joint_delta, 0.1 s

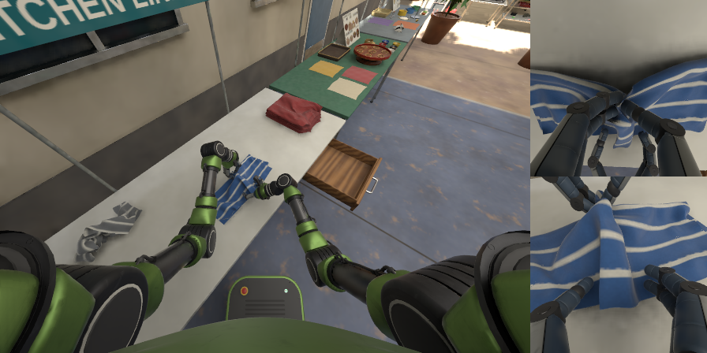R joints -16 12 77 59 -80 34, 587 75 811, 51 55 -66, 73 -68 0, 70, tips 0 -44 146, 12 43 146, -12 42 147. L joints -1 22 84 25 -77 139, 646 167 858, -3 2 -100, 73 -68 -4, 0, tips 0 11 142, 12 -2 146, -12 -6 146. Torso joints 618. Base. Head 0 55. Camera 107 0 1612, 57 0 -82, 0 -100 0

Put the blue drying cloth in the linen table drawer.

R492516478496507504501t500500500i500500500m500500500 Lt500474485i500523486m500524487 B500500500 E500499
